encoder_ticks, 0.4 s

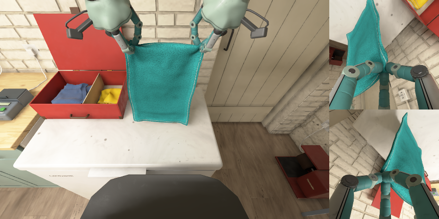R joints 137 34 -108 107 -95 82 114, 508 -104 425, 44 20 -88, -40 92 1, 2, tips 0 -9 143, 7 -2 141, -7 7 143. L joints 118 34 -81 107 -117 106 108, 507 93 424, 44 -20 -88, 41 91 -1, 5, tips 0 11 144, 9 -5 143, -9 -5 144. Torso joints 417. Base. Head 0 48. Camera 105 -1 600, 67 0 -75, 0 -100 0
3601,2432,823,3261,968,2976,3339,2,0,-9,143,7,-2,141,-7,7,143,3387,2435,1125,3262,721,3253,3282,5,0,11,144,9,-5,143,-9,-5,144,417,0,0,2048,2048,2595

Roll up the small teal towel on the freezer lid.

3601,2432,823,3261,968,2976,3339,13,0,8,132,-16,-9,125,15,-9,124,3387,2435,1125,3262,721,3253,3282,13,0,-7,132,-16,9,123,16,9,123,417,0,0,2048,2048,2595
